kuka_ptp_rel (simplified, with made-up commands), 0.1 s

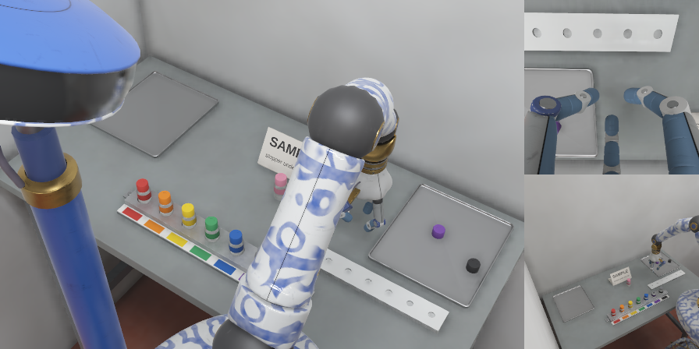R joints 2 33 12 104 -9 44 -46, 518 53 88, -1 0 -100, 50 86 0, 34, tips 0 -25 146, 22 13 146, -22 13 146. Torso joints 574. Base. Camera -327 -278 1134, 57 39 -72, 55 -83 0

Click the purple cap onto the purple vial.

PTP_REL {A1 1.73, A2 2.38, A3 -0.23, A4 -3.66, A5 -0.13, A6 1.29, A7 -2.25}
GRIP(34.8)
